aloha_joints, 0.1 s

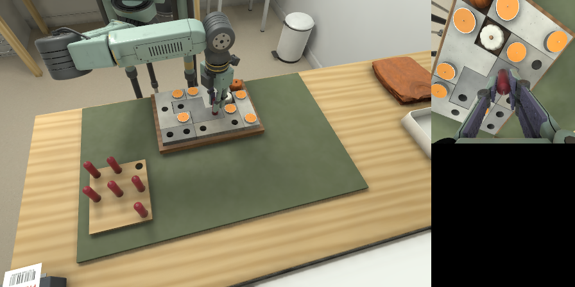R joints 19 111 -73 120 -63 93 -31, 488 278 108, 0 0 -100, 69 72 0, 19. Torso joints 618. Base. Camera 1011 282 701, -53 0 -85, -4 100 3
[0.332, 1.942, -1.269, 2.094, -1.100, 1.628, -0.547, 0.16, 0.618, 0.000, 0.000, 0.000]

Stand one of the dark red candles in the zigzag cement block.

[0.332, 1.939, -1.274, 2.098, -1.105, 1.624, -0.545, 0.13, 0.618, 0.000, 0.000, 0.000]
